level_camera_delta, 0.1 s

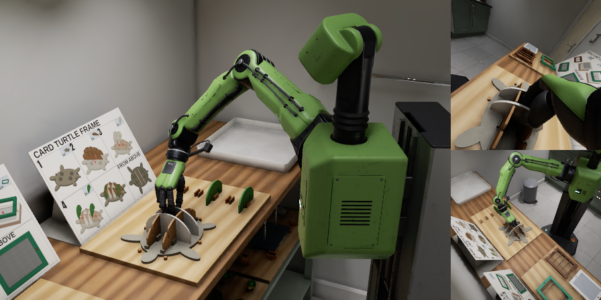R -144 779 1372, 7 99 -8, -46 -4 -89, 17, tips 15 31 124, 24 63 126, 6 63 125, -10 42 63. Base. Camera 872, 0 40 92, 100 0 0

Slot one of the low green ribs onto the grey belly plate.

R500490500500500500501t500500500i500501500m500500500r500499503 B500500500
